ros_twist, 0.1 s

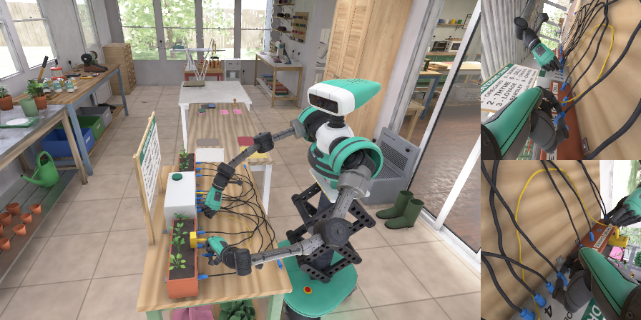R 647 79 58, 60 -32 -74, -2 91 -41, 3, tips 18 33 107, 18 57 108, 7 45 63, -10 43 56, -22 42 51. L 641 337 60, 60 -22 -77, -1 96 -29, 2, tips 17 -34 106, 19 -58 108, 6 -45 63, -10 -43 55, -22 -41 51. Base. Camera 640 1030 864, -14 -86 -49, -99 14 3

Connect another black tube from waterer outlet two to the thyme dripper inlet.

right_twist: {linear: {x: 0.007, y: 0.010, z: -0.072}, angular: {x: -0.02, y: 0.14, z: 0.04}}
right_gripper: {position: 0.001}
right_thumb: {thumb_x: 0.000, thumb_y: 0.000, thumb_z: 0.000}
right_index: {index_x: 0.000, index_y: 0.000, index_z: 0.000}
right_middle: {middle_x: 0.000, middle_y: 0.000, middle_z: 0.000}
right_ring: {ring_x: 0.000, ring_y: 0.000, ring_z: 0.000}
right_little: {little_x: 0.000, little_y: 0.000, little_z: 0.000}
left_twist: {linear: {x: 0.012, y: -0.004, z: -0.080}, angular: {x: 0.01, y: 0.12, z: 0.00}}
left_gripper: {position: 0.001}
left_thumb: {thumb_x: 0.000, thumb_y: 0.000, thumb_z: 0.000}
left_index: {index_x: 0.000, index_y: 0.000, index_z: 0.000}
left_middle: {middle_x: 0.000, middle_y: 0.000, middle_z: 0.000}
left_ring: {ring_x: 0.000, ring_y: 0.000, ring_z: 0.000}
left_little: {little_x: 0.000, little_y: 0.000, little_z: 0.000}
cmd_vel: {linear: {x: 0.000, y: 0.000}, angular: {z: 0.00}}
